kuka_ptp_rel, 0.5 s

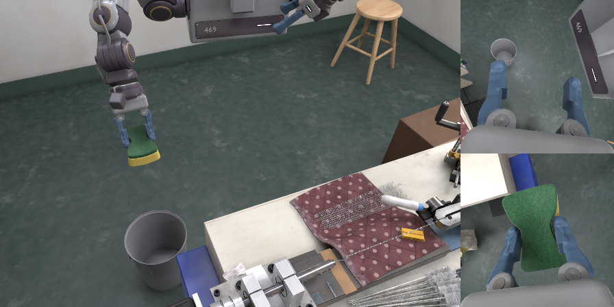R joints 154 12 -13 108 -10 -17 156, 470 -301 957, 49 10 -87, 19 -98 0, 37. L joints 140 40 64 103 19 -72 95, 304 54 1121, -38 -65 -66, -90 43 9, 72. Torso joints 401. Base. Camera 1081 -203 1512, -69 12 -72, 17 98 0

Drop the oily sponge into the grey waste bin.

R: PTP_REL {A1 0.06, A2 -0.03, A3 0.00, A4 0.18, A5 0.00, A6 0.09, A7 0.01}
R: GRIP(36.0)
L: PTP_REL {A1 0.04, A2 0.11, A3 0.00, A4 0.16, A5 0.03, A6 0.02, A7 0.03}
SET_base({forward 1.4, left 0.1, turn_left 0.09})
